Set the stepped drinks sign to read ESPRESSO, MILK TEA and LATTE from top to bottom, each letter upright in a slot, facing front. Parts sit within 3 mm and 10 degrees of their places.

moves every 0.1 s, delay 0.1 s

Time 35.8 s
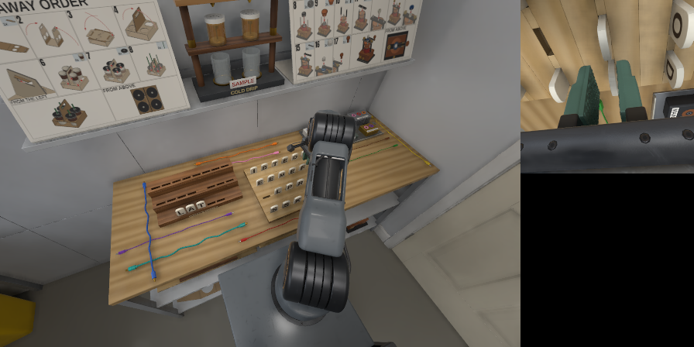C552 R559685411499600500461500592021e543585344

R515502507
R506501503
hold
hold
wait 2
R500511501
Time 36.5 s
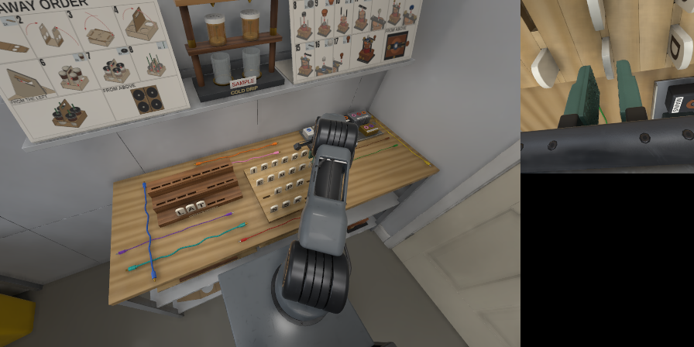C552 R565686414500600500461500592021e546591345

R500522501
R500524501
R500517501
R500509500
hold
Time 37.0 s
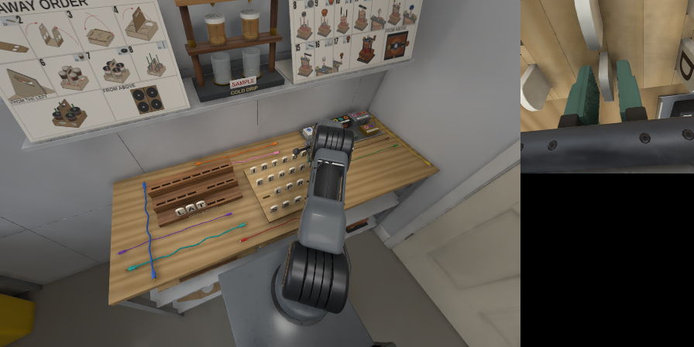C552 R565695415500600500461500592021e547598347

hold
hold
R500500500500500500479
hold
hold
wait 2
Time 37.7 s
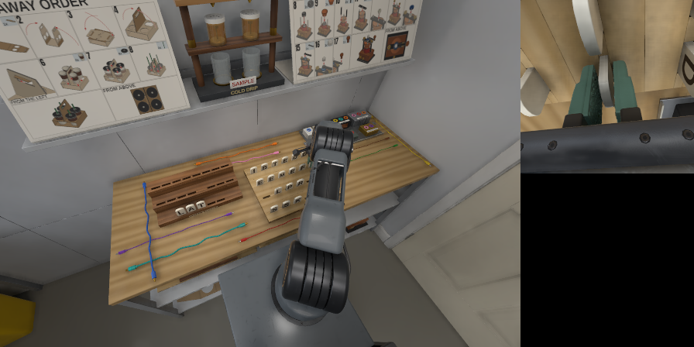C552 R565695415500600500461500592011e547598347

hold
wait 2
R500496500
R500491500
R499483500
R498476499
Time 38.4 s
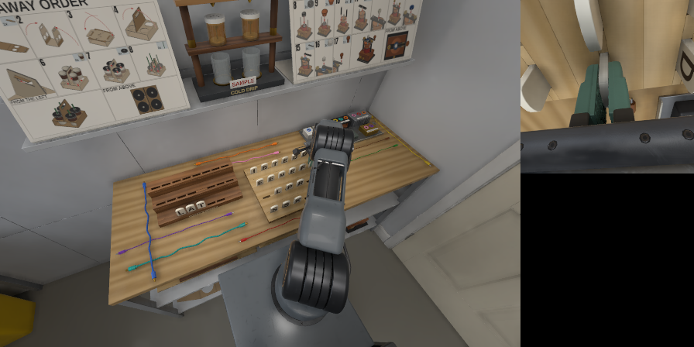C552 R565694415500600500461500592007e547597347

R492470496
R485469493
R475474489
R466481484
R459489481
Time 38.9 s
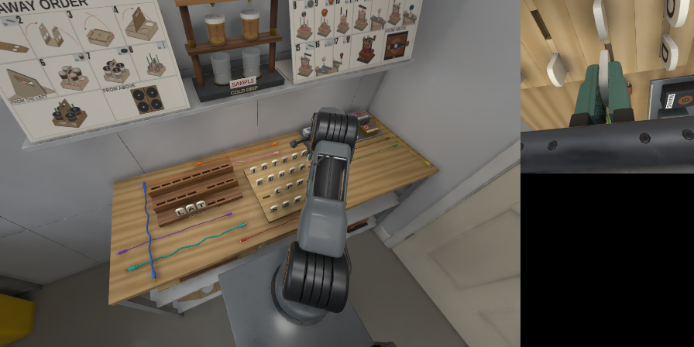C552 R558679412500600500461500592007e543582342

R455494479
R453497479
R453498478
R453498478
R454497478
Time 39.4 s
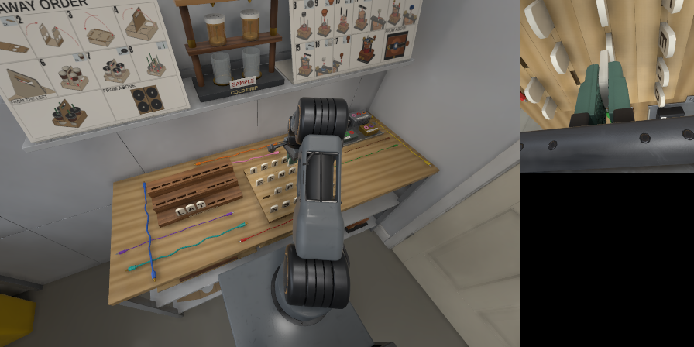C552 R533675400500600500461500592007e530570336

R454497479
R453498479
R452499478
R453499478
R453500478
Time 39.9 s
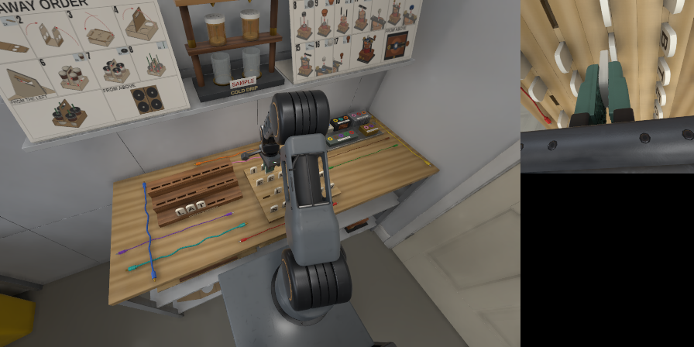C552 R507674388500600500461500592007e517563330

R453501478
R454502479
R453503479
R453504478
R454504478
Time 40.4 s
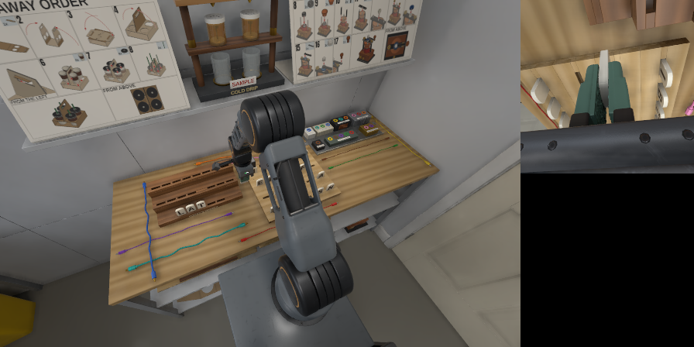C552 R481675376500600500461500592007e504562325

R454505478
R454506479
R458505481
R464504483
R475503488
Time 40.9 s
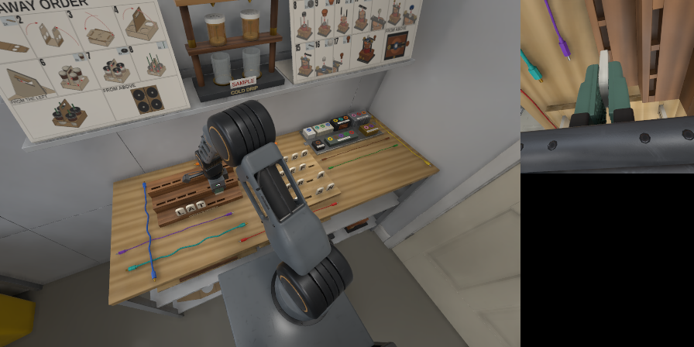C552 R456678364500600500461500592007e491564320

R486502494
R494501498
hold
hold
hold
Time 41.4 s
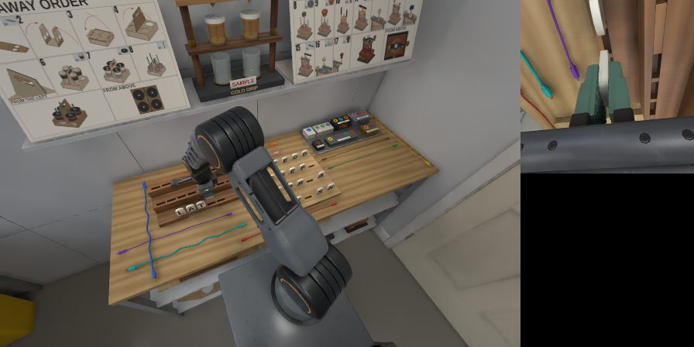C552 R449679361500600500461500592007e487566318

R500509500
R500519499
R500523500
R500523500
R500518500
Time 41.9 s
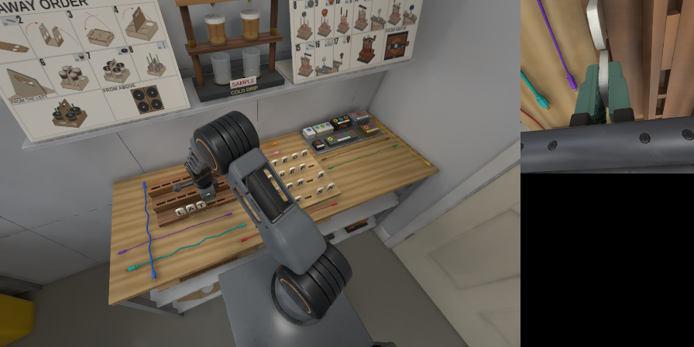C552 R449688361500600500461500592007e484572322

R500513500
R500510500
R500509500
R500505500
R500501500
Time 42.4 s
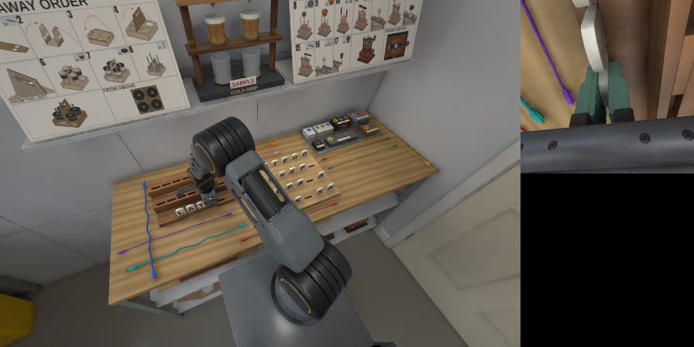C552 R449693361500600500461500592007e482575323

hold
hold
R500501500500500500514
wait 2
R500500500
hold
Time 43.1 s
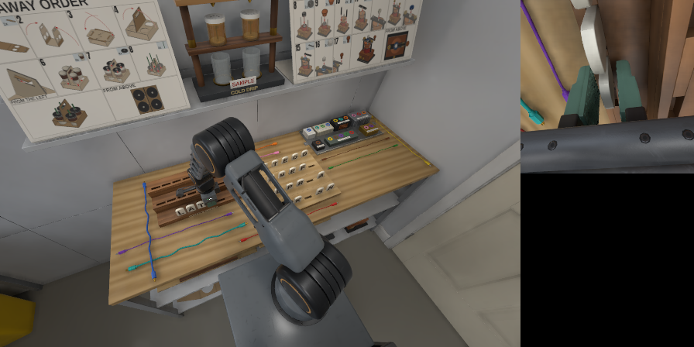C552 R449694361500600500461500592021e482576323

hold
hold
hold
hold
hold
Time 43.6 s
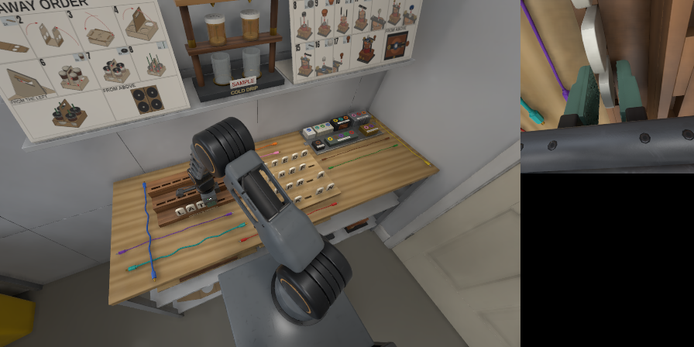C552 R449694361500600500461500592021e482576323

R500496500
R501491501
R505486503
R511483505
R521483511
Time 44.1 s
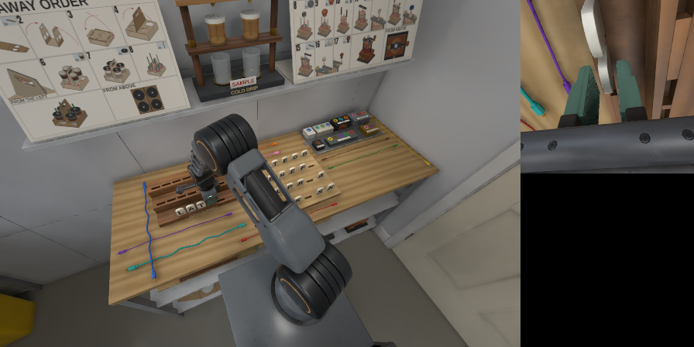C552 R450689361500600500461500592021e484573322

R531485516
R540490521
R545495523
R548498524
R547500524
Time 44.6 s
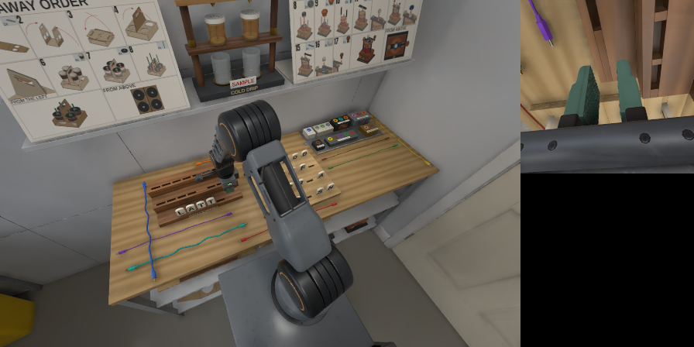C552 R470683371499600500461500592021e495567326

R547502524
R546504524
R542505522
R535506518
R524505512
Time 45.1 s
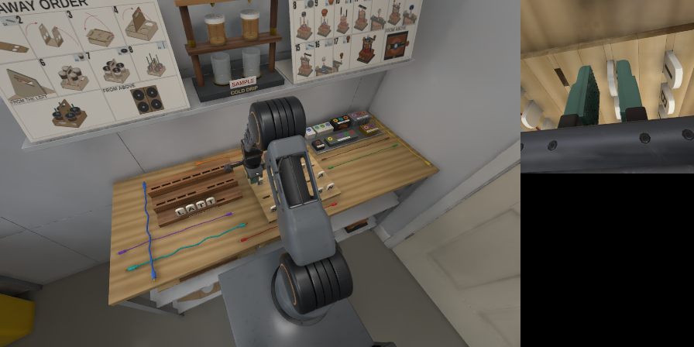C552 R494685384499600500461500592021e509569333

R515502508
R507501504
hold
hold
hold
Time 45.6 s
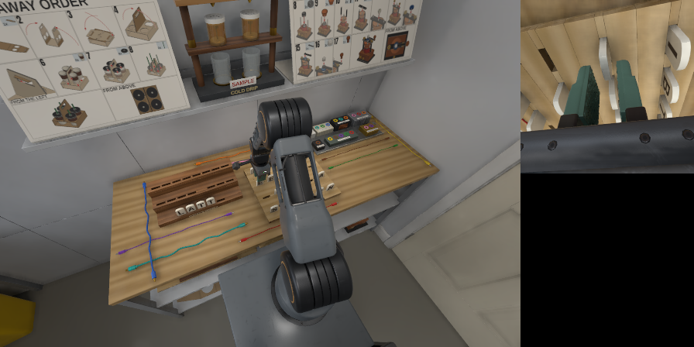C552 R500686387500600500461500592021e513570335

hold
R500511499
R501522499
R501522500
R500516500
R500509499
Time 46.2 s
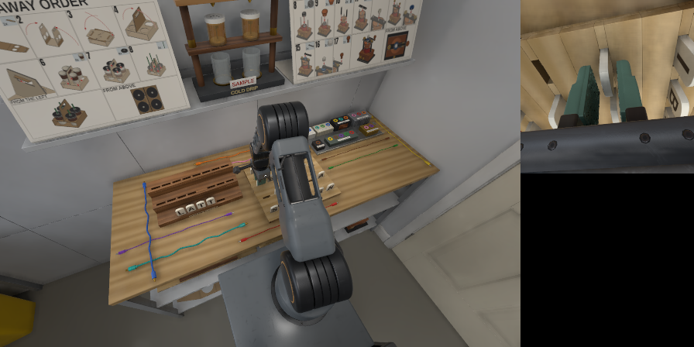C552 R501693387500600500461500592021e512575338

hold
hold
hold
R500500500500500500479
hold
hold
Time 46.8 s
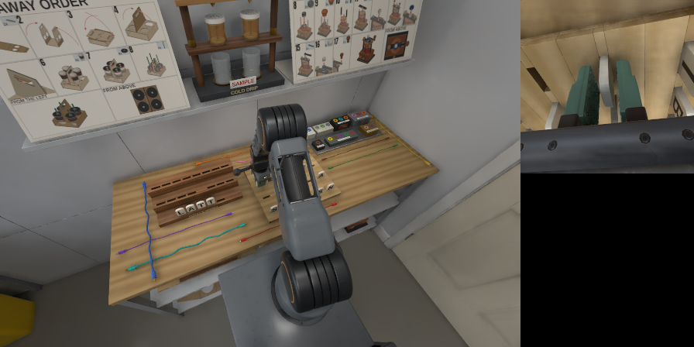C552 R500695387500600500461500592021e512576339

hold
hold
hold
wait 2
R500496500
R500492500
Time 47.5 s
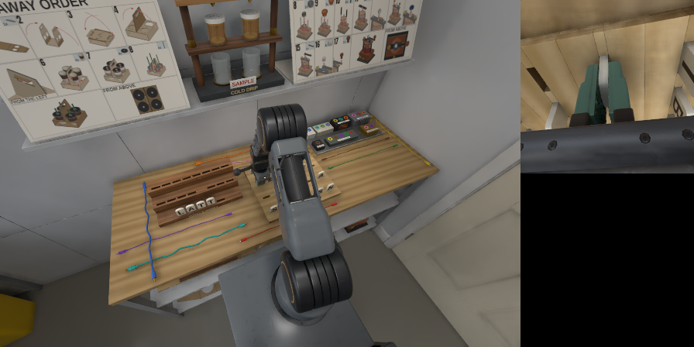C552 R500695387500600500461500592007e512576339

R499485499
R497479498
R490476495
R481477491
R471482486
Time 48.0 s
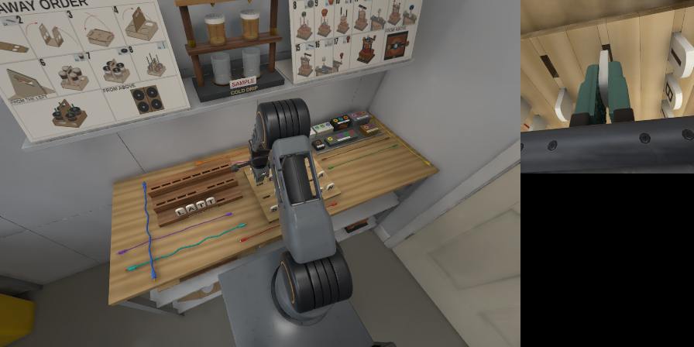C552 R498687386500600500461499592007e511570335

R464486481
R460490479
R458493478
R457495477
R458497478
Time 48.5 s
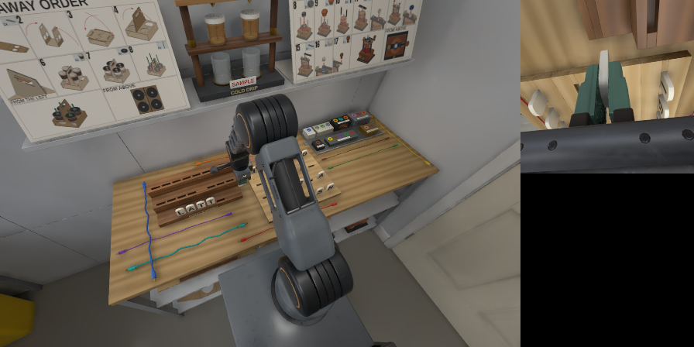C552 R476679374500600500461500592007e500564325

R461499480
R467500483
R477500488
R486501492
hold
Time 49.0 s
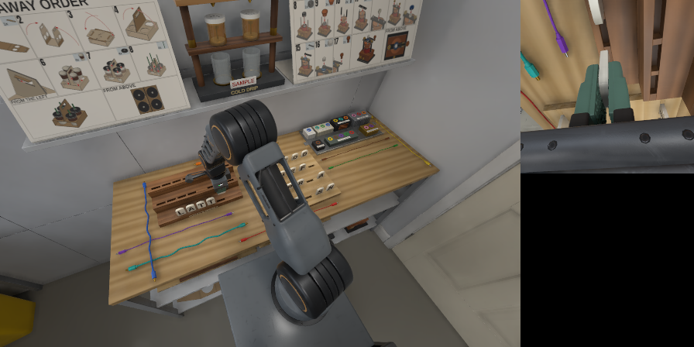C552 R460678366500600500461500592007e492564321

R498500499
hold
hold
R501509501
R501519501
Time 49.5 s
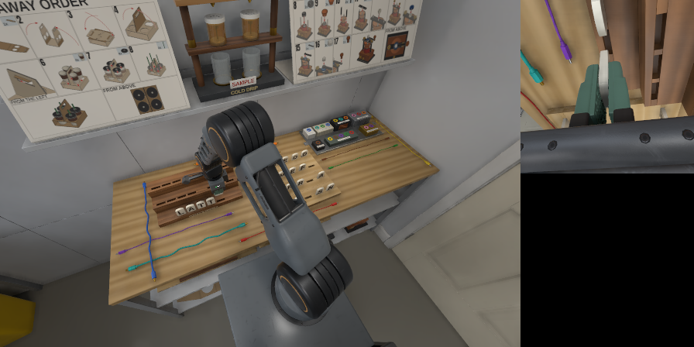C552 R458680365500600500461500592007e491566321

R500524501
R500523500
R500518499
R500513500
R500510500
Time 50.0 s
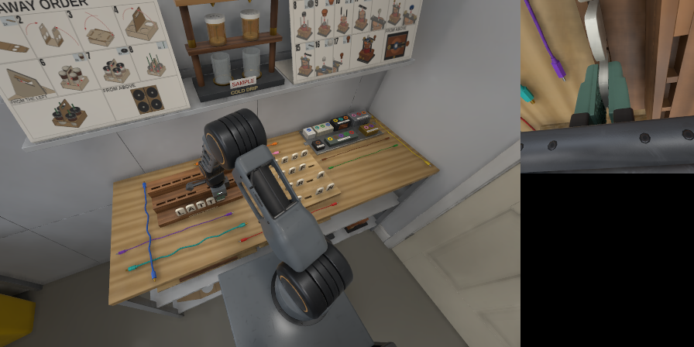C552 R458690365500600500461500592007e488572325

R500509500
R500505500
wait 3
R500500500500500500514
hold
hold
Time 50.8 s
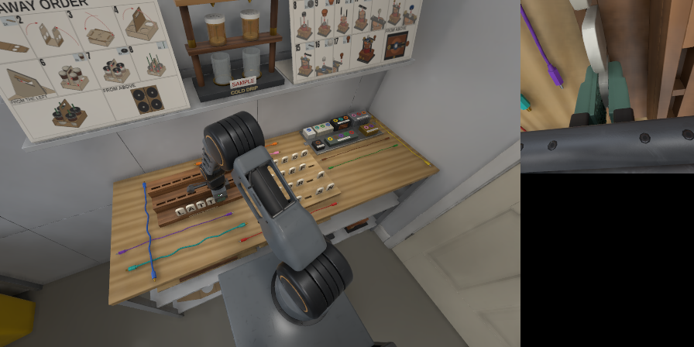C552 R458693365500600500461500592007e487574326

hold
hold
hold
hold
hold
